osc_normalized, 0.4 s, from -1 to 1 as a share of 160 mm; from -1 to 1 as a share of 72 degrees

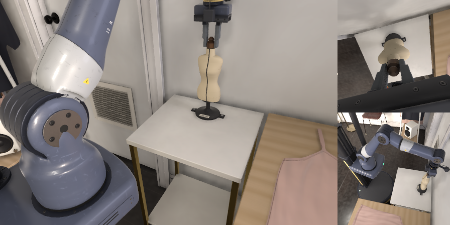R 633 11 285, 0 0 -100, 24 -97 0, 27. Base. Camera -46 -388 507, 63 57 -54, 64 -76 -5

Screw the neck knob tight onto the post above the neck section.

[0.000, 0.003, -0.001, 0.001, 0.001, -0.004, 0.32, 0.000, 0.000, 0.000]
